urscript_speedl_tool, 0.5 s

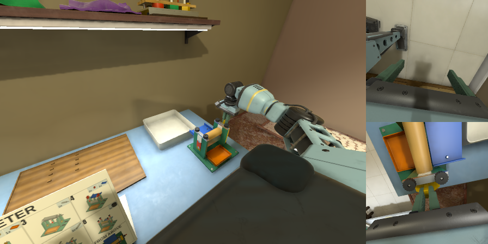R 262 442 613, -1 100 1, -57 -1 82, 10. L -259 1030 -282, 1 100 0, -83 0 -55, 110. Base. Camera 1447, 0 59 81, 100 0 0

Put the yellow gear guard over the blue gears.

speedl(in_tool([0.000, 0.000, 0.002, 0.00, 0.00, 0.00]), a=5) # right
rq_move(196) # right
speedl(in_tool([0.000, 0.000, 0.000, 0.00, 0.00, 0.00]), a=5) # left
rq_move(0) # left
set_base([0.000, 0.000, 0.000])
